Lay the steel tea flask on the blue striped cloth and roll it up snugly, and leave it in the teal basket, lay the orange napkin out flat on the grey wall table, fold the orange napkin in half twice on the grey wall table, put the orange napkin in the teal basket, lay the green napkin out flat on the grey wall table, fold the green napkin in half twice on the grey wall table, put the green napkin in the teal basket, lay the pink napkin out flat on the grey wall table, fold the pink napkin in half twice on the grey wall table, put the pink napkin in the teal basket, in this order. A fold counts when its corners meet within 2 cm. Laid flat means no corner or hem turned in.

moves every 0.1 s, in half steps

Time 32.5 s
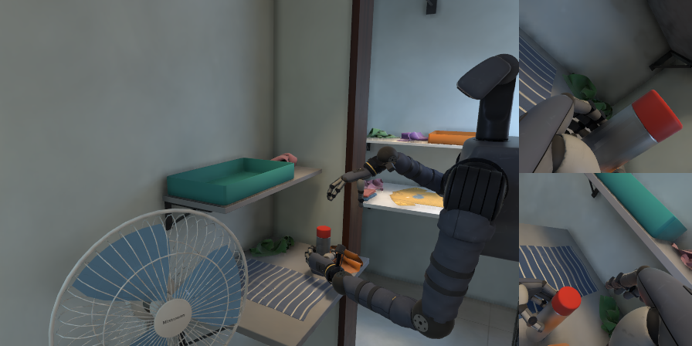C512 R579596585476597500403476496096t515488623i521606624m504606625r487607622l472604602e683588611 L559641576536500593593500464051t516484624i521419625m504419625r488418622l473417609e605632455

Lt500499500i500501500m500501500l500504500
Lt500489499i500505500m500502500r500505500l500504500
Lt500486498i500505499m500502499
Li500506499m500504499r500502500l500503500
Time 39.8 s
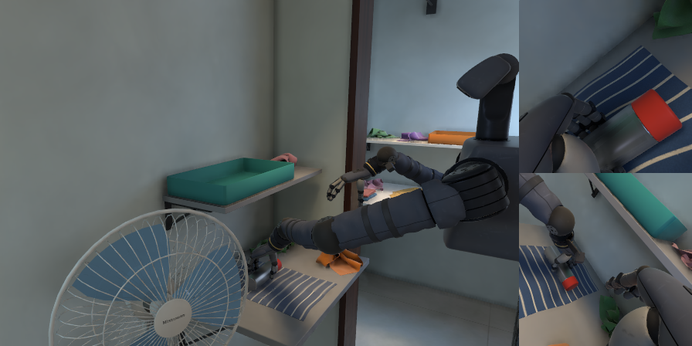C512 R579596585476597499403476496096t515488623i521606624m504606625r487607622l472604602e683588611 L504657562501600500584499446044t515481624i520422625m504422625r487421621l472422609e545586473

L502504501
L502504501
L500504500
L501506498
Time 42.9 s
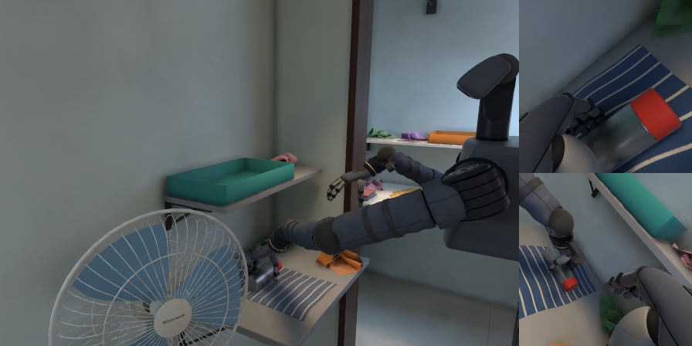C512 R579596585476597499403476496096t515488623i521606624m504606625r487607622l472604602e683588611 L504658562501600500584500446072t515497625i521409626m504410625r487409621l473407608e546586474

R476526495503504499500t500507502i500496501m500498500r500496500l500497502 L501484498
R463538490505506498500t500503501i500499501l500498501 L497476497
R455548489506508496500t500510502i500494502m500494500r500495500l500497502 L496470494
R448550490506508496500t500501500i500496500m500497500r500497500l500499501 L495468492
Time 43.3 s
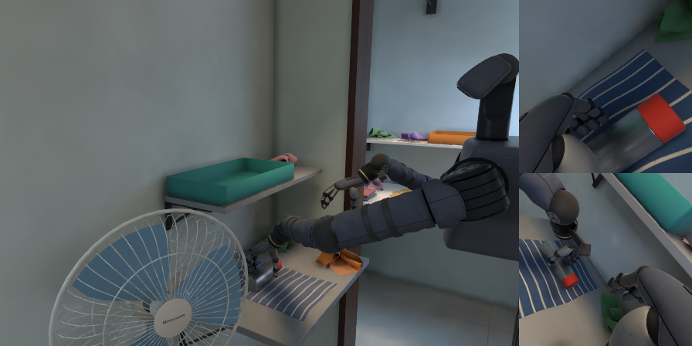C512 R572604583478598503402478500094t515494625i521602625m504603625r488602622l472600604e675594608 L504653562500600500584500446072t515497625i521409626m504410625r487409621l473407608e544585472

R448550490506508496500t500503501m500500501r500496500l500498501 L494472489
R448550490508510497500t500512502i500495501m500498501r500497500l500498501 L495476490
R445548492507510498500t500502499i500501498m500496499r500495500l500496502 L494478489500502500500t500499500l500501500
R443548491505508498500i500500498m500497499 L492482488501504503500i500501500
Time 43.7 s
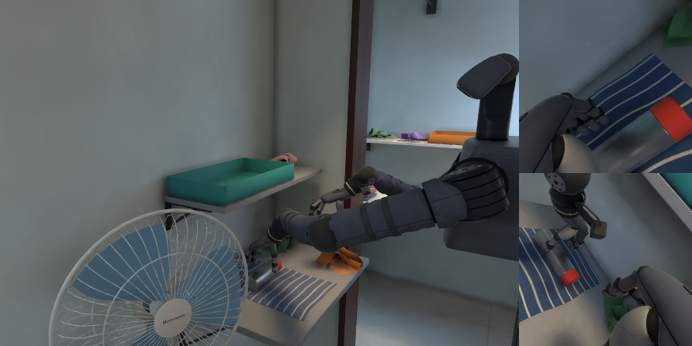C512 R560615582481598509402481506078t515503626i521593628m504600626r488597622l472597606e663602602 L502647559500600500584500446072t515496625i521409626m504410625r487409621l473408608e541582468

R445546492501508498500t500495498i500498498m500496500r500495500l500496502 L491486486503506503500t500498500i500502500m500502500r500502500l500501501
R443544493500508500500t500501499i500499499m500495500 L489488483503510503500t500496500
R442544495500508500500t500505500i500497500m500495500r500495500l500496502 L486488480502512505500t500498500i500502500m500503500r500503500l500502501
R442544495498506499500t500505500i500496500m500495500r500496500 L483490478502512505500t500496500i500502500m500501500
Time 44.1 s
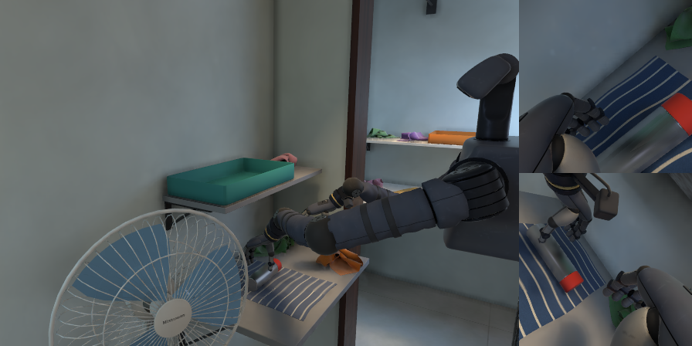C512 R547626580484598511402483512077t515501624i521592626m504594625r488592622l472593608e652607595 L500644556497600502580504440067t516493625i521411626m504412625r487411621l473409609e539582462

R442542495498506499500t500505500m500495500r500495500l500496501 L482492476502512505500t500491500i500505500m500503500r500503500l500503501
R439538496498508499500t500505500i500496500m500495500r500496500 L480494475502512505500t500499500i500501500m500501500r500502500e489490468
R436536499498508499500t500505500i500496500m500495500r500495500l500497500 L482496476502512505500t500494500i500504500m500504500r500504500l500504500e491490469
R435534501497508501500t500505500i500496500m500495500r500496500l500500499 L482498476504512506500t499501500l500502500e493494469
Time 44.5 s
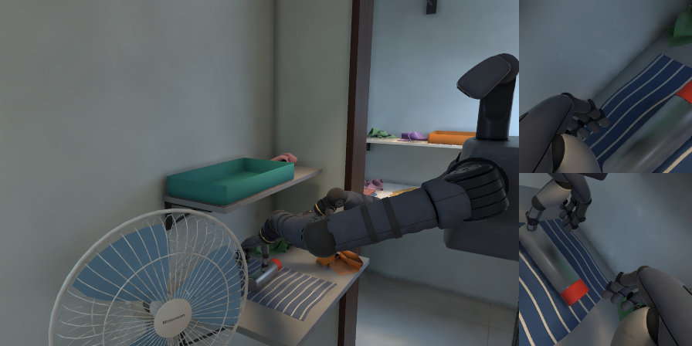C512 R533635579486599509403484517065t515507624i521587626m504588625r488586622l473585610e641608588 L495643550493600505574508433060t516489625i521414626m504414625r487414621l473413610e537580455

R435530502499508502500t500505500i500496500m500495500r500495500l499501499 L482500476503514508500t500495500m500501500r500505500l499504500
R434526504499506502500t500504500i500496500m500495500r500495500l499503498 L482500476503516510500t500485498i500508499m500504499r500504500l499504500
R433522506499506502500t500504500i500496500m500495500r500495500l499499498 L483500478503514508500t500497500i500505500m500505500r500505500
R446518507499506502500t500504500i500495500m500495500l499508498 L486502482504510506500l500503500
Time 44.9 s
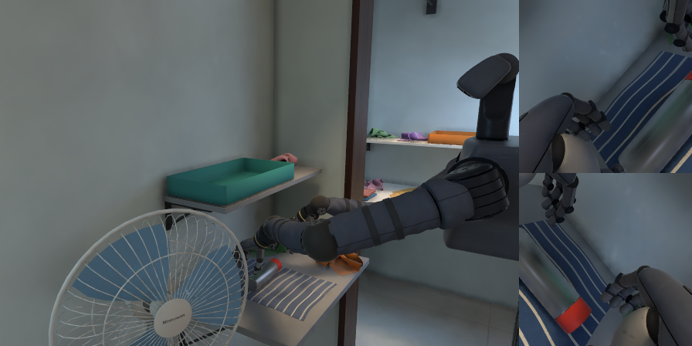C512 R519641580486599509404484522055t515512624i521581626m504582625r488580622l473583611e628606581 L491643545487599508565514426043t515478624i521422625m504419625r487420621l472418609e536579448

R461512506499506502500i500498500m500499500 L488500487502508505500m500503500
R481504505t500512498i500494499m500497499l500503499 Lm500502500
Rt500502500i500498500m500499500l500491500 L499498497
Rt500508499i500494499m500496499l500491500 L501500498500500500500
